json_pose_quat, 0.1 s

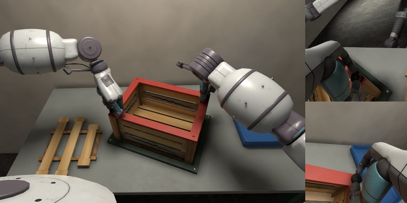R 837 -160 186, 0 0 -100, 94 -34 0, 14, tips 24 32 133, 26 78 136, 8 54 93. L 616 175 190, 0 0 -100, 42 91 0, 11, tips 24 -35 133, 26 -79 136, 8 -54 93. Base. Camera 191 -175 764, 65 27 -71, 36 -93 -3
{"right": {"position": [0.837, -0.160, 0.186], "rotation": [0.001, -0.820, -0.573, 0.001], "gripper": 0.014, "thumb": [0.024, 0.032, 0.133], "index": [0.026, 0.078, 0.136], "middle": [0.008, 0.054, 0.093]}, "left": {"position": [0.616, 0.175, 0.190], "rotation": [0.001, -0.217, -0.976, 0.000], "gripper": 0.011, "thumb": [0.024, -0.035, 0.133], "index": [0.026, -0.079, 0.136], "middle": [0.008, -0.054, 0.093]}, "base": [0.000, 0.000, 0.000]}

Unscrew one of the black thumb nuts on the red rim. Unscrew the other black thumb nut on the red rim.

{"right": {"position": [0.837, -0.160, 0.184], "gripper": 0.011, "thumb": [0.024, 0.035, 0.132], "index": [0.026, 0.076, 0.135], "middle": [0.008, 0.054, 0.092]}, "left": {"position": [0.616, 0.175, 0.187], "thumb": [0.024, -0.036, 0.132], "index": [0.026, -0.077, 0.134], "middle": [0.008, -0.054, 0.092]}}
